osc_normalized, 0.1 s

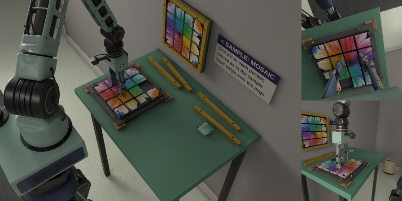R 399 215 44, -1 0 -100, 0 100 0, 54. Base. Camera -58 -628 1035, 39 53 -75, 80 -60 0

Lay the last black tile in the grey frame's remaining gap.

[0.000, 0.000, 0.019, 0.000, 0.000, 0.000, 0.22, 0.000, 0.000, 0.000]
